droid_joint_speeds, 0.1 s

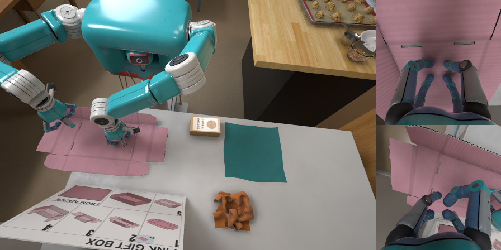R joints 85 57 -58 107 96 -100 4, 456 -199 863, -1 1 -100, 43 90 0, 6, tips 0 0 123, 19 0 91, 0 20 91, -19 0 91. L joints 116 22 -104 84 -65 64 120, 458 -14 775, 0 0 -100, 71 71 0, 30, tips 0 22 123, 21 0 123, 0 -22 123, -22 0 123. Torso joints 273. Base. Camera 726 267 1488, -47 -1 -88, -13 99 5

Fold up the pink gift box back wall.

[0.00, -0.07, 0.01, -0.22, -0.07, -0.04, -0.87, 0.95, 0.000, 0.000, 0.000, 0.000, 0.000, 0.000, 0.000, 0.000, 0.000, 0.000, 0.000, 0.000, 0.00, 0.00, 0.00, 0.00, 0.00, 0.00, 0.00, 0.64, 0.000, 0.000, 0.000, 0.000, 0.000, 0.000, 0.000, 0.000, 0.000, 0.000, 0.000, 0.000, 0.000, 0.000, 0.000, 0.00]
